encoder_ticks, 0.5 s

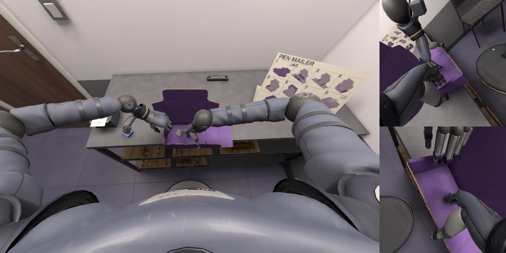R joints 67 29 -103 110 50 -67 64, 379 -39 839, -36 -15 -92, 81 44 -39, 94, tips 15 -6 124, 21 103 125, 5 103 126, -12 104 122, -28 102 103. L joints 71 49 -100 104 103 -43 -56, 423 121 882, 1 0 -100, 11 99 0, 25, tips 16 -27 124, 20 -67 125, 4 -66 124, -12 -67 121, -27 -68 109. Torso joints 766. Base. Head -3 60. Camera 114 -4 1460, 50 -3 -87, -5 -100 0
2808,2374,875,3303,2612,1285,2782,94,15,-6,124,21,103,125,5,103,126,-12,104,122,-28,102,103,2860,2611,907,3235,3220,1558,1414,25,16,-27,124,20,-67,125,4,-66,124,-12,-67,121,-27,-68,109,766,0,0,2048,2014,2734

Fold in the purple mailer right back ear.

2804,2368,873,3280,2640,1291,2762,96,15,-4,125,20,103,125,5,110,125,-13,105,122,-28,102,103,2856,2616,895,3214,3248,1563,1373,26,15,-27,125,21,-66,125,4,-67,125,-12,-68,121,-27,-69,110,764,0,0,2048,2014,2734
